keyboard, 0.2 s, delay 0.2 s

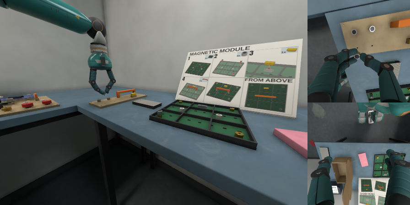R 232 -144 -9, 0 100 0, -84 0 54, 126, tips 0 -75 146, 12 74 147, -12 74 147. L -219 71 452, 0 100 1, 75 -1 66, 4, tips 0 10 144, 12 -11 146, -12 -11 146. Base. Head 33 16. Camera 941, 0 27 96, 100 0 0

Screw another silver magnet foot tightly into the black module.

L> d38 r7 w3 q16 x4
